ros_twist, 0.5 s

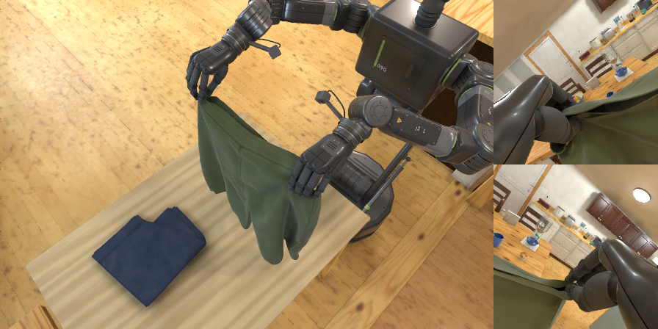R 704 -208 1313, 55 0 -84, 84 0 55, 0, tips 16 39 123, 22 52 126, 4 47 126, -12 47 122, -27 49 110. L 704 113 1280, 55 0 -84, -84 0 -55, 0, tips 16 -40 125, 22 -54 126, 3 -49 126, -12 -47 121, -28 -49 109. Base. Camera 1039 311 1965, -36 -39 -85, -72 69 -1

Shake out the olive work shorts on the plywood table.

right_twist: {linear: {x: 0.113, y: -0.001, z: -0.034}, angular: {x: -0.01, y: -0.11, z: 0.00}}
right_gripper: {position: 0.000}
right_thumb: {thumb_x: 0.000, thumb_y: 0.000, thumb_z: 0.000}
right_index: {index_x: 0.000, index_y: 0.000, index_z: 0.000}
right_middle: {middle_x: 0.000, middle_y: 0.000, middle_z: 0.000}
right_ring: {ring_x: 0.000, ring_y: 0.000, ring_z: 0.000}
right_little: {little_x: 0.000, little_y: 0.000, little_z: 0.000}
left_twist: {linear: {x: 0.113, y: 0.000, z: -0.035}, angular: {x: 0.00, y: -0.12, z: 0.00}}
left_gripper: {position: 0.000}
left_thumb: {thumb_x: 0.000, thumb_y: 0.000, thumb_z: 0.000}
left_index: {index_x: 0.000, index_y: 0.000, index_z: 0.000}
left_middle: {middle_x: 0.000, middle_y: 0.000, middle_z: 0.000}
left_ring: {ring_x: 0.000, ring_y: 0.000, ring_z: 0.000}
left_little: {little_x: 0.000, little_y: 0.000, little_z: 0.000}
cmd_vel: {linear: {x: 0.000, y: 0.000}, angular: {z: 0.000}}
